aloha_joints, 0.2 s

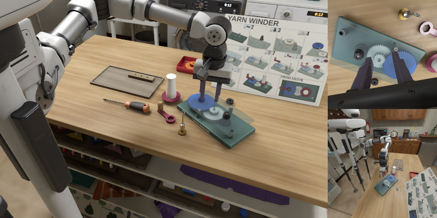R joints -10 104 96 103 78 81 84, 619 -330 954, 1 0 -100, -9 100 0, 36. Torso joints 664. Base. Camera -60 -451 1470, 71 29 -64, 37 -93 -1
[-0.178, 1.813, 1.680, 1.801, 1.363, 1.410, 1.461, 0.33, 0.664, 0.000, 0.000, 0.000]

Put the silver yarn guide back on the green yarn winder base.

[-0.256, 1.872, 1.687, 1.947, 1.330, 1.367, 0.987, 0.33, 0.664, 0.000, 0.000, 0.000]
